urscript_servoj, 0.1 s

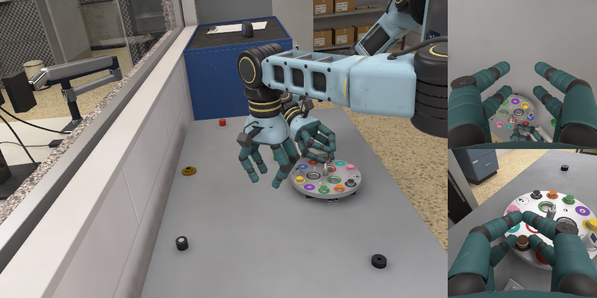R joints 21 39 -42 91 110 -86 -5, 337 -75 53, -46 80 -39, 87 50 0, 0, tips 19 -6 130, 19 7 130, -19 15 131, -19 -15 131. L joints 86 38 -90 92 -94 88 21, 506 153 145, 0 1 -100, 84 -54 0, 30, tips 18 23 131, 19 -23 131, -19 -22 131, -19 23 131. Torso joints 657. Base. Camera 540 767 531, 7 -88 -46, -99 -2 -11
servoj([0.3716, 0.6790, -0.7281, 1.5849, 1.9265, -1.4935, -0.0840]) # right
rq_move(255) # right
set_thumb([0.019, -0.006, 0.130]) # right
set_index([0.019, 0.007, 0.130]) # right
set_middle([-0.019, 0.015, 0.131]) # right
set_ring([-0.019, -0.015, 0.131]) # right
servoj([1.5032, 0.6581, -1.5701, 1.6072, -1.6372, 1.5388, 0.3746]) # left
rq_move(187) # left
set_thumb([0.018, 0.023, 0.131]) # left
set_index([0.019, -0.023, 0.131]) # left
set_middle([-0.019, -0.022, 0.131]) # left
set_ring([-0.019, 0.023, 0.131]) # left
set_torso([0.657])
set_base([0.000, 0.000, 0.0000])

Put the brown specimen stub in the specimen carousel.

servoj([0.3717, 0.6787, -0.7287, 1.5839, 1.9253, -1.4932, -0.0841]) # right
rq_move(241) # right
set_thumb([0.019, -0.014, 0.131]) # right
set_index([0.019, 0.014, 0.131]) # right
set_index([0.019, -0.024, 0.131]) # left
set_middle([-0.019, -0.023, 0.131]) # left
set_ring([-0.019, 0.024, 0.131]) # left
set_base([0.000, 0.000, -0.0001])
